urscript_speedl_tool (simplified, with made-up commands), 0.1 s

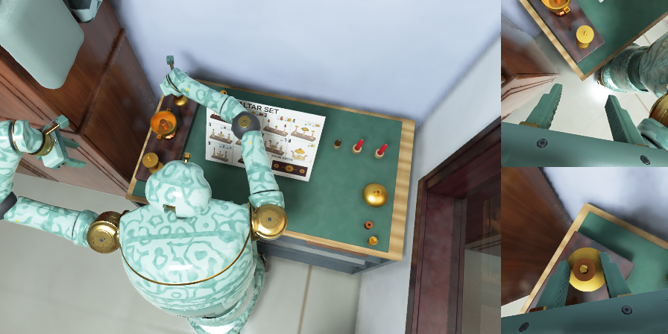R -325 1282 814, -25 85 46, 88 0 48, 40. L -535 1034 426, 28 95 15, 45 1 -89, 58. Base. Camera 1444, -2 94 35, 100 2 0

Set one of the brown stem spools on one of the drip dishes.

right: speedl(in_tool([0.000, 0.000, 0.000, 0.00, 0.00, 0.00]), a=5)
right: rq_move(153)
left: speedl(in_tool([0.000, 0.000, 0.000, 0.00, 0.00, 0.00]), a=5)
left: rq_move(121)
set_base([0.000, 0.000, 0.00])
